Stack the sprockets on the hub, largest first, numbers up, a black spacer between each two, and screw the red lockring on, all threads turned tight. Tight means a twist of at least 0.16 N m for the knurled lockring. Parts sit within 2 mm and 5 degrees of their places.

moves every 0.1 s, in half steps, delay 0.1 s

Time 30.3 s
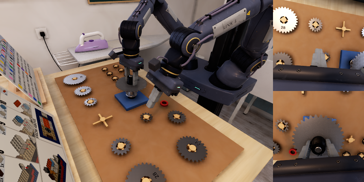C534 R494591403499600499432500574041e520510474 L511583350461591489444486582000e602498381

hold
R502500501
hold
R502498501
R502486501
R502466501
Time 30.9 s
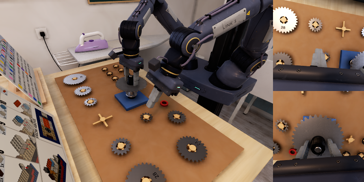C534 R494591403499600499432500574051e520510474 L511583351461591489444486582000e602498381

R502438501 L502498501
R497422503500500500460 L499498502
R481438505497502501460 L488498508
R461468506494504504460 L474498516
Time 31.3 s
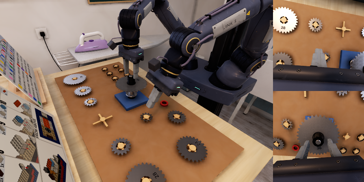C534 R493579403499600499432500574051e522507476 L510583350461591489444486582000e602498381

R436504509491504507500 L453500526
R420530511488506508460 L434500536
R410546514486508509466 L418500543
R409552513482508512500 L413498545
